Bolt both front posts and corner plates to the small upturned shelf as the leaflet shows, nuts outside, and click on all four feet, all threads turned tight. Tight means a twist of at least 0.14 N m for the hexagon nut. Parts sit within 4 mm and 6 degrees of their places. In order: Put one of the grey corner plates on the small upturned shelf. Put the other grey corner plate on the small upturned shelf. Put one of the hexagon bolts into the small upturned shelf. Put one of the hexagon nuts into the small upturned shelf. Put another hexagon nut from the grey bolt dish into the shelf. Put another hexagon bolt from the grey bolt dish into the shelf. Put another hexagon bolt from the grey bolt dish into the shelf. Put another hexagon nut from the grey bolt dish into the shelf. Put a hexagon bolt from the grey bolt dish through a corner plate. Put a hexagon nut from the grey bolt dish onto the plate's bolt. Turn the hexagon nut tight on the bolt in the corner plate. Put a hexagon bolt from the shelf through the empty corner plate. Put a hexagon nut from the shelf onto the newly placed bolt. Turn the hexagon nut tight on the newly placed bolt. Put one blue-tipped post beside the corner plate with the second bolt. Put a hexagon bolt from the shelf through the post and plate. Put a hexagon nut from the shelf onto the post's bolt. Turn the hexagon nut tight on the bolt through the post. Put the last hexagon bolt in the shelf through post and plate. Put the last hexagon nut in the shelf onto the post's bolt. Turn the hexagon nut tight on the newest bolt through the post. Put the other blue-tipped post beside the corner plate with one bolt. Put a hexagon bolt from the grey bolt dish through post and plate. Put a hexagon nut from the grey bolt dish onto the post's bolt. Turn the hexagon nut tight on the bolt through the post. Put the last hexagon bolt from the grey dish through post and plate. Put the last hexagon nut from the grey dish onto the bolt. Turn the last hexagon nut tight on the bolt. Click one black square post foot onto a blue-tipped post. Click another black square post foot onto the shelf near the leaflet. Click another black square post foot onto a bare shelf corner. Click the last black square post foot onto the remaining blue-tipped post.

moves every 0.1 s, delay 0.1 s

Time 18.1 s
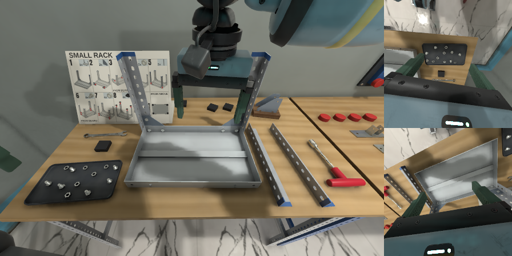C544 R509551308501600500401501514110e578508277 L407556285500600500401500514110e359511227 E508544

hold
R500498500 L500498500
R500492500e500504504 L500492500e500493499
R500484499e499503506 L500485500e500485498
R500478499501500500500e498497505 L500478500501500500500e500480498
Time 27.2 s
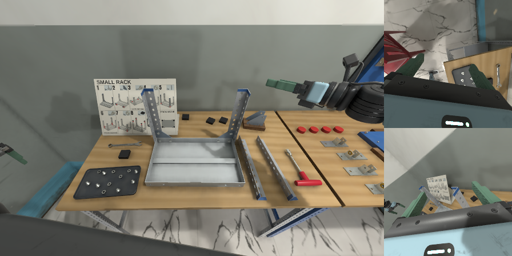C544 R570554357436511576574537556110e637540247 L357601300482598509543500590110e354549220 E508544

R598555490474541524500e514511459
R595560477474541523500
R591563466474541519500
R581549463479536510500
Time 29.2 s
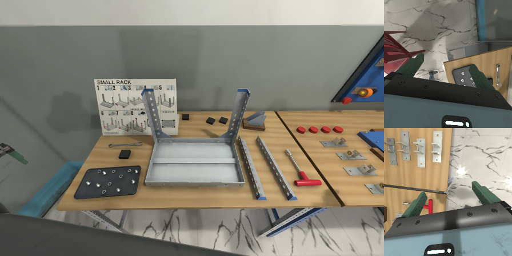C544 R659601287525596516531508405110e644549201 L357602300482598509543500590110e354549220 E508544

R502500480494501503500e498506492
R503500484495501502500e498504494
R503499488497502502500e498503496
R502500493498501501500
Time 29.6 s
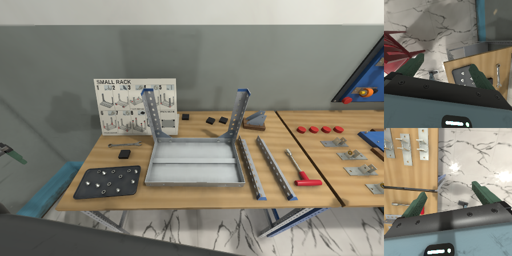C544 R660601279521598507529501404110e643551198 L357601300482598509543500590110e354549220 E508544

R500501497
R500500499499500500500
hold
R500500500
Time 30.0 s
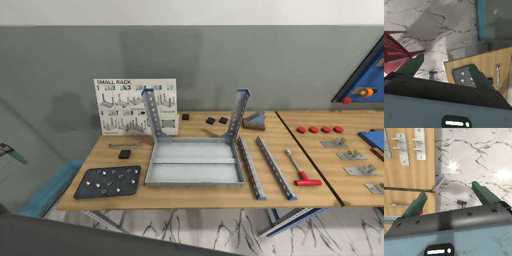C544 R660601278520598506528500404110e643552197 L357602300482598509543500590110e354549220 E508544

hold
E494504
E479513
E466522
E467521
hold
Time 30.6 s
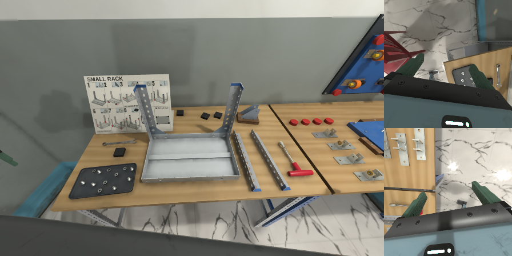C546 R657601288520598507535500406110e645551207 L353601291481598508537500593110e355548211 E504546

hold
hold
hold
hold
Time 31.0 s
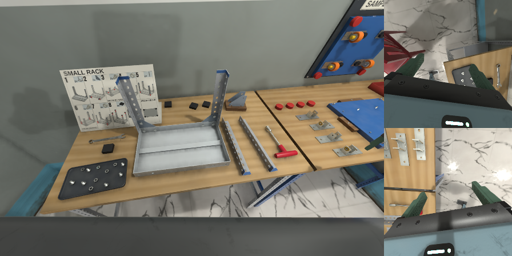C549 R652600301519598508542500409110e646550219 L349600280480598506530500596110e356547200 E500549

hold
L502497502500503500500
L513484511501515500500
L527472521502527501500
L538475530503531501500e495500522
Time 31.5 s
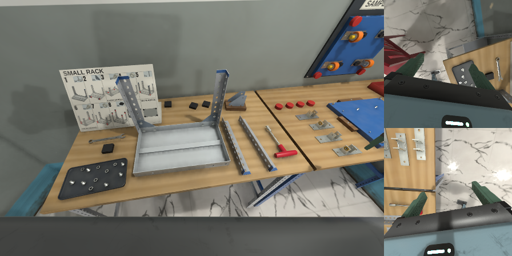C549 R652600301519598509542500409110e646550219 L353595284482598510543499590110e356547201 E500549

L544485536503530501500e493501528
L546494538503528502500e494498535
L547498538504526502500
L549501537504525503500
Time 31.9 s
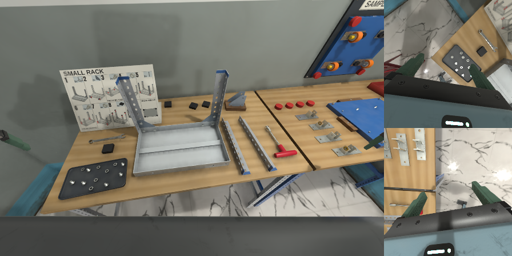C549 R652600301519598508542500409110e646549219 L371590299486597521578497563110e354547213 E500549

L548498537504524503500
L544498535504523504500
L538497531504521504500
L523497518502513502500
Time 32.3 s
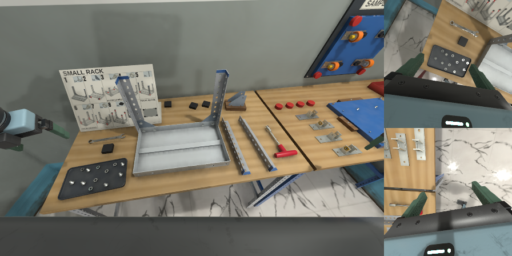C549 R652600301519598508542500409110e646550218 L391589314490595531595500532110e354545231 E500549

L508498506501504500500
hold
hold
hold
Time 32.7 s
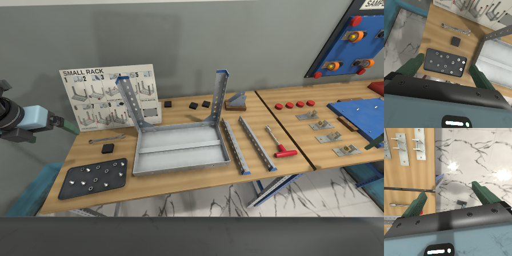C549 R652600301519598509542500409110e646550219 L395588317492594533597500525110e355544237 E500549

hold
B501499504
B502496514
B505491530
B508487545
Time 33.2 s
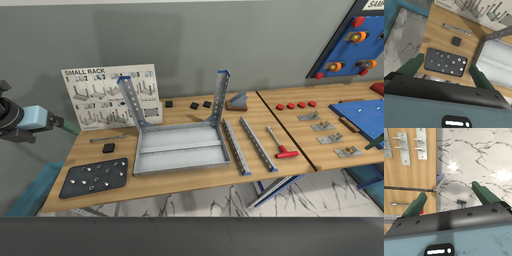C549 R652599301519598509542500409110e647550219 L395588317492594533597500525110e355544237 E500549

B511484557
B512482565
B513480570
B513480571
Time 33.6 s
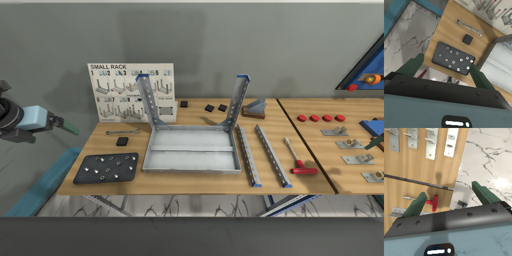C549 R652600301519598509542500409110e646550219 L395588317492594533597500525110e354544237 E500549

B513481568
B511483561
B509486551
B507489538
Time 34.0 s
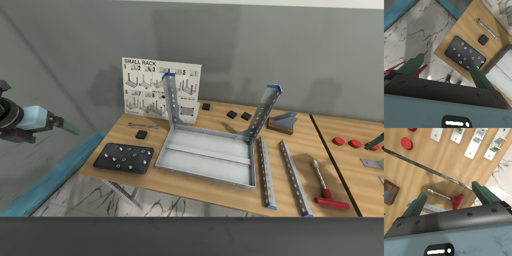C549 R652600301519598508542500409110e646550218 L395588317492594533597500525110e354544237 E500549

B504493523
hold
hold
hold
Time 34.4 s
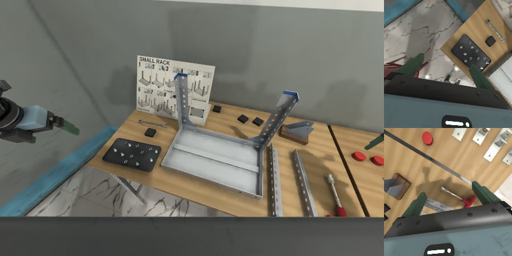C549 R652600300519598508542500409110e646550218 L395588317492594533597500525110e354544237 E500549

hold
hold
hold
E487500
